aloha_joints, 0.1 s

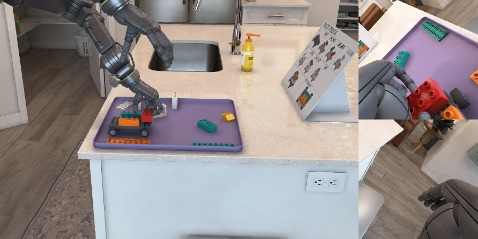R joints 120 29 -118 101 -103 61 -103, 575 -82 339, 0 0 -100, 100 0 0, 81, tips 13 -10 103, 18 89 104, 3 90 105, -11 90 102, -24 88 86. L joints 56 62 -90 108 23 -53 78, 497 275 56, 1 0 -100, -100 -10 -1, 17, tips 14 -19 91, 15 -58 92, 6 -38 53, -8 -36 47, -18 -35 43. Torso joints 909. Base. Camera 779 -954 588, -14 91 -40, 99 15 1
[0.972, 1.076, -1.568, 1.884, 0.410, -0.918, 1.367, 0.21, 0.014, -0.019, 0.091, 0.015, -0.058, 0.092, 0.006, -0.038, 0.053, -0.008, -0.036, 0.047, -0.018, -0.035, 0.043, 2.096, 0.499, -2.056, 1.761, -1.803, 1.065, -1.793, 1.00, 0.013, -0.010, 0.103, 0.018, 0.089, 0.104, 0.003, 0.090, 0.105, -0.011, 0.090, 0.102, -0.024, 0.088, 0.086, 0.909, 0.000, 0.000, 0.000]

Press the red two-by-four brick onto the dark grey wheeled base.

[0.963, 1.077, -1.570, 1.881, 0.403, -0.912, 1.372, 0.02, 0.014, -0.027, 0.088, 0.016, -0.048, 0.088, 0.006, -0.038, 0.053, -0.008, -0.036, 0.047, -0.018, -0.035, 0.043, 2.096, 0.499, -2.056, 1.762, -1.804, 1.066, -1.792, 1.00, 0.013, -0.010, 0.103, 0.018, 0.089, 0.104, 0.003, 0.090, 0.105, -0.011, 0.090, 0.102, -0.024, 0.088, 0.086, 0.909, 0.000, 0.000, 0.000]
